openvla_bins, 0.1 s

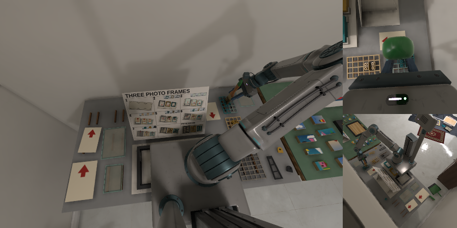R 359 -110 828, -52 40 75, -10 -90 41, 35. Base. Head -6 62. Camera 797, 0 -47 -88

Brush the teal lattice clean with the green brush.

137 134 127 130 131 126 57 128 128 128 128 128
